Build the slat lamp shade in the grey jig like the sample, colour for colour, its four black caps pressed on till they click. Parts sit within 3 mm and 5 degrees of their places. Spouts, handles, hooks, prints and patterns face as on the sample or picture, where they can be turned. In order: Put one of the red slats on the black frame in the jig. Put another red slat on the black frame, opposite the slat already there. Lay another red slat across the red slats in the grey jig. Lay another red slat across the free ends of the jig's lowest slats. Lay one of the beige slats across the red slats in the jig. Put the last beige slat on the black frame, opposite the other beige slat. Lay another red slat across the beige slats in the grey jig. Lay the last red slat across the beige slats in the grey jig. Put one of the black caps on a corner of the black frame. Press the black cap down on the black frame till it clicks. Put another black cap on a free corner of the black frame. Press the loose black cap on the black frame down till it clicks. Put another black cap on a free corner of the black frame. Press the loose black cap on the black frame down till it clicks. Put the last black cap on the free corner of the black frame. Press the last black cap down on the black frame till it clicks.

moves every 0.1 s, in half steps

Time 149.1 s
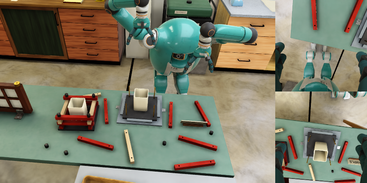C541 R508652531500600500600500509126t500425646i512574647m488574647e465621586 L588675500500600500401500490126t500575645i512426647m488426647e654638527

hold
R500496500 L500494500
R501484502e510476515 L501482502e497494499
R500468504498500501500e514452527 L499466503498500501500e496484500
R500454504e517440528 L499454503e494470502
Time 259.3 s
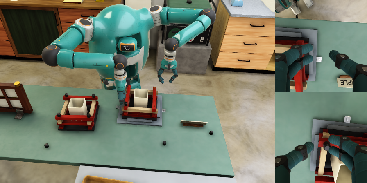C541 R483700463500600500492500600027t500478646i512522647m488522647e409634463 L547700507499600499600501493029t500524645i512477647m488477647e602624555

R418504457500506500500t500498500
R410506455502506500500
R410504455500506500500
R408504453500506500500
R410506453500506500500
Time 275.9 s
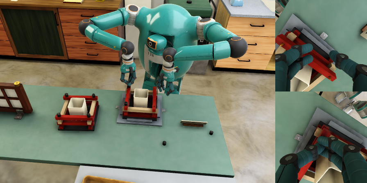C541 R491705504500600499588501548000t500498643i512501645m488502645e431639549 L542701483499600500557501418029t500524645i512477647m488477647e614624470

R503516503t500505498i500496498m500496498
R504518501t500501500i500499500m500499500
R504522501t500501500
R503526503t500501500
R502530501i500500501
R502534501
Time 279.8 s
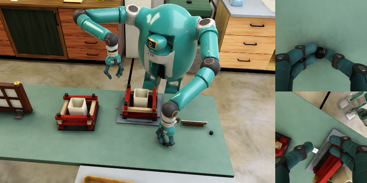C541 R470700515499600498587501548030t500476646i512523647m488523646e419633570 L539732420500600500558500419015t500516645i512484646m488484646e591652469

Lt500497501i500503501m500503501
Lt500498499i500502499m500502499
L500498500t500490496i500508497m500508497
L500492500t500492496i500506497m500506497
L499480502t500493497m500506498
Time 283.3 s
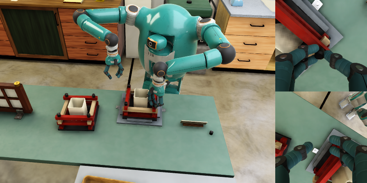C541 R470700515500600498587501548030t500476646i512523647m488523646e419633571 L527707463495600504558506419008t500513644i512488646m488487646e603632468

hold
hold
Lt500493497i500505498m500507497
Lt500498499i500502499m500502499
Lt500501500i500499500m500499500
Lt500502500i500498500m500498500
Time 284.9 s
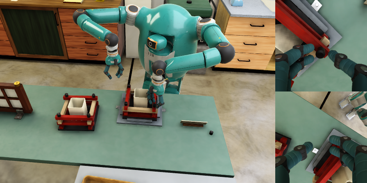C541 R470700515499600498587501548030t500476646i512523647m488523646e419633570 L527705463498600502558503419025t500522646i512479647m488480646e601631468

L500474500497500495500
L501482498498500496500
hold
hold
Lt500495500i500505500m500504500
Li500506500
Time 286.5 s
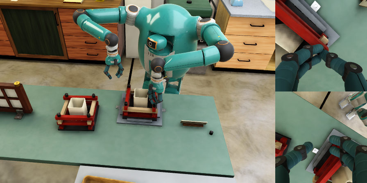C541 R470700515500600498587501548030t500476646i512523647m488523646e419633571 L527703463500600500558500419000t500506646i512495647m488494647e600629468

L500508500t500483491i500514493m500512494
L501510498t500474483i500521488m500519489
L500510500t500479487i500518490m500515492
L499512502t500484491i500514493m500510495
L499514504t500489494i500511495m500507497
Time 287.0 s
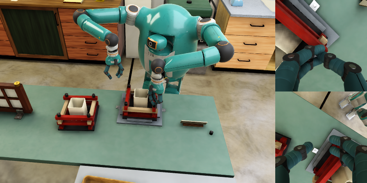C541 R470700515499600498587501548030t500476646i512523647m488523646e419633570 L528704462500600500558499419000t500501643i512499645m488497644e600629468

L499518504t500493497i500508497m500504499
L499520504t500497499i500505498m500501500
L499524504t500498500i500503499m500499501
L499528504
hold
Li500503499
hold
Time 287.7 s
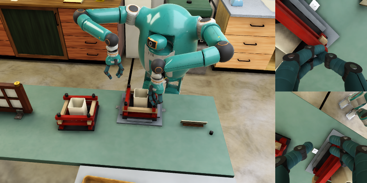C541 R470700515500600499587501548030t500476646i512523647m488523646e419633570 L528704462500600499558499419000t500503643i512498646m488498644e600629468

hold
L500504503t500498500
L502482501500502500500t500503501i500497500m500494502
L510466498498504499500t500513501i500487501m500486502
L521460493497508500500t500519501i500481500m500482501
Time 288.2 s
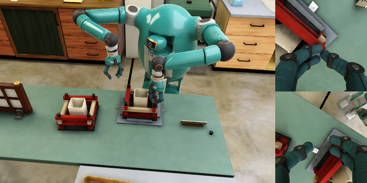C541 R469700514500600498588501548030t500476646i512523647m488523646e419633570 L529699462501600498557498418003t500511645i512491646m488489646e601627468

L543484488500514500500t500517501i500483501m500485501
L565508480503522500500i500489500
L582520471503530500500
L592522469500534500500e580500513
L593524470500534500500e579500517
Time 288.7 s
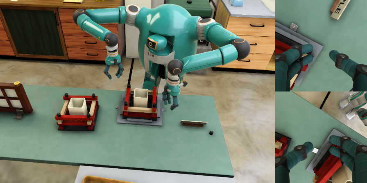C541 R470700515500600498587501548030t500476646i512523647m488523646e419633571 L546701456500600499538499407029t500524646i512477646m488477647e618627470

L596524470500534500500e578504521
L596524470501534498500e574506523
L595524468501534498500e568504527
L595526468503536500500e564504529
L595522468500536500500e560502530
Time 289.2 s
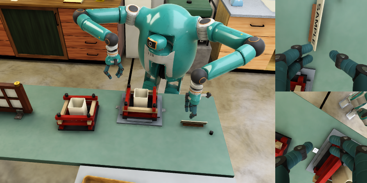C541 R470699515499600498587501548030t500476646i512523647m488523646e419633571 L575708447500600500503500400030t500524646i512477646m488477647e638627477

L593526470500534500500e551502528
L593528470500536500500
L588530470500536500500
L582536474501536498500
L566538479501532498500
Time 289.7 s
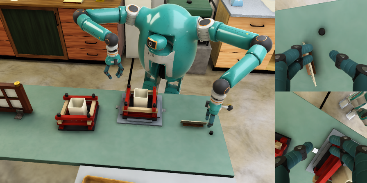C541 R470700515500600498587501548030t500476646i512523647m488523646e419633571 L599716439500600500470500405030t500524646i512477646m488477647e650629484

L549538483500526500500
L529530490500518500500
L511522496498512499500
L503514500
hold
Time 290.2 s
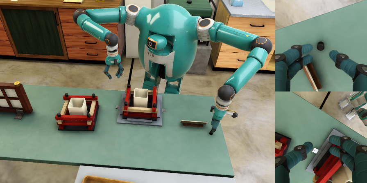C541 R470700515500600498587501548030t500476646i512523647m488523646e419633571 L604722437501600500458500409030t500524646i512477646m488477647e652632485

hold
R500500500
hold
L497510500502500501500
L496522502
L497534500
L499540502t500496500i500504500m500504500
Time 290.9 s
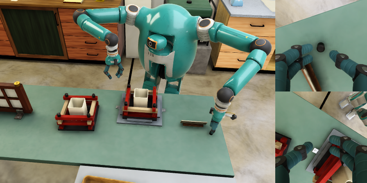C541 R470700515499600498587501548030t500476646i512523647m488523646e419633571 L604727437500600500459500409030t500524646i512477646m488477647e651634484

L499536502t500489500i500511500m500511500
L500526500t500492498i500505499m500506499
L498514499t500498500i500502500m500503500
Lt500497499i500502499m500503499
L502500501t500487495i500511497m500511496
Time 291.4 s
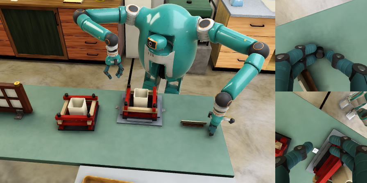C541 R470700515499600498587501548030t500476646i512523647m488523646e419633571 L604733437500600500459500409015t500516645i512484646m488485646e649637483

Lt500498500i500502500m500503500
Lt500499500m500501500
Lt500491496i500507497m500507497
L500494500t500482491i500514494m500514494
L500484500i500514494
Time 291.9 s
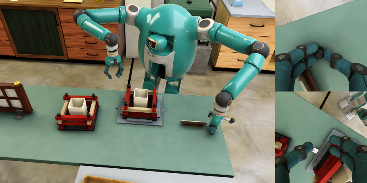C541 R470700515500600498587501548030t500476646i512523647m488523646e419633571 L604732438500600500459500409008t500512644i512486646m488488645e650636483

L498462499m500513495
L498438499t500485493
L487422510
L470418527e508460512
L449432544e499466504
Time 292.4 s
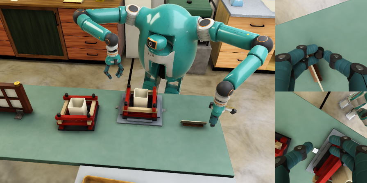C541 R470700515499600498587501548030t500476646i512523647m488523646e419633571 L602718439500600500459500409007t500511644i512486645m488488645e652629486

L430456559m500512495e491480495
L421476567i500513495e480492487
L418482570502500501500t500486493
L418482570t500486494
L418488570
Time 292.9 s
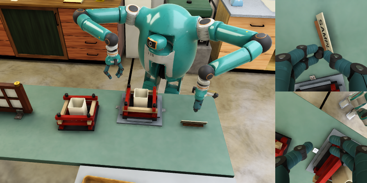C541 R470699515499600498587501548030t500476646i512523647m488523646e419633571 L582707456500600500459500409007t500511644i512486645m488488645e647626482

L417486569
L419484569e441496468
L418484570
L418484570t500487494i500512496m500511496
L418484570m500510496
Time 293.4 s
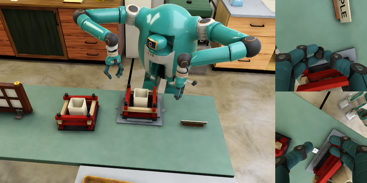C541 R470700515499600498587501548030t500476646i512523647m488523646e419633571 L557703477500600500459500409007t500512644i512486646m488488645e630626474

L418484570
L418484570t500488494i500511495e404494479
L418484570t500488495
L422486565m500509497
L432488559t500489495i500510496
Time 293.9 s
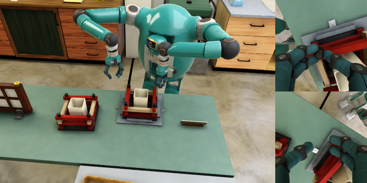C541 R469700515499600498587501548030t500476646i512523647m488523646e419633570 L535699496500600500459500409007t500512644i512487646m488488646e603625469

L448490546
L466492529
L480496515
hold
hold
